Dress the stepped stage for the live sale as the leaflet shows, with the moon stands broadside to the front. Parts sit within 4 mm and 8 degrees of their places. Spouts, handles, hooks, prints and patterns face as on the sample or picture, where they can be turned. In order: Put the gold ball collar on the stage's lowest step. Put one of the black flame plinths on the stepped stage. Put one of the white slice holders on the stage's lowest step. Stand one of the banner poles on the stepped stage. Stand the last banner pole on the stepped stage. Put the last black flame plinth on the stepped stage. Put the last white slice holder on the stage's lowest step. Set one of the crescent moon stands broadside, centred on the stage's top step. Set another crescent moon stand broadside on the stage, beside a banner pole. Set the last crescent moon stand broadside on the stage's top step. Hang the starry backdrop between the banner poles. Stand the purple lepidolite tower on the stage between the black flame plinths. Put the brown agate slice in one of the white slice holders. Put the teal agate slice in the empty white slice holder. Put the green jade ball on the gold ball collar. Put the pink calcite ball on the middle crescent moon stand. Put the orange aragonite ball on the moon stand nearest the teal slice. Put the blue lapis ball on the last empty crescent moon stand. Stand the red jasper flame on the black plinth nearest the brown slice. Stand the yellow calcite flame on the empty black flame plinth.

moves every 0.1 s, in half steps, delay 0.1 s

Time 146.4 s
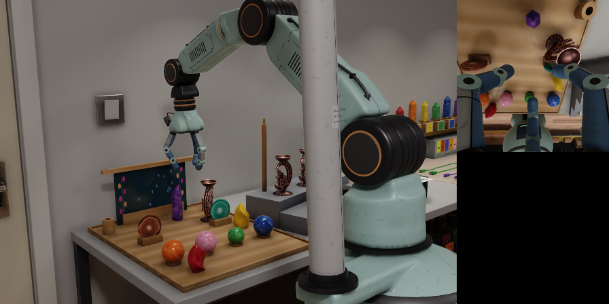C511 R472572589505600500599495516060t500462647i533519647m467519647e521483525

R482506495502538500500
R482506495502534500500
R482504497500532500500
R484504497500524500500
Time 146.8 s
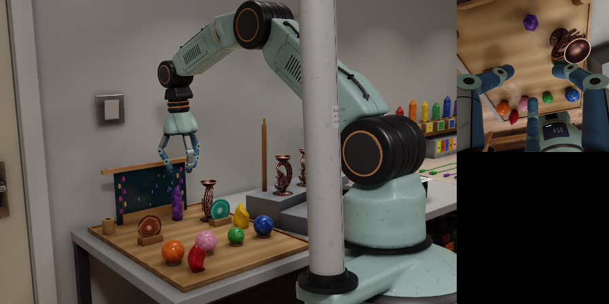C511 R467573588505600499599494485060t500462647i533519647m467519647e518486526

R486506497500514500500
R492502497500508500500
R498500498
R500500500
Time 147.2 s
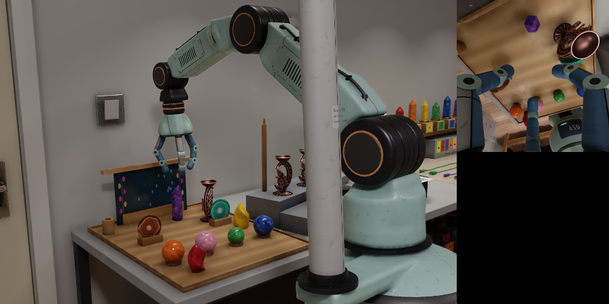C511 R465574587505600498597494475060t500462647i533519647m467519647e517487526

hold
hold
B500497500
B500491500
B499484500
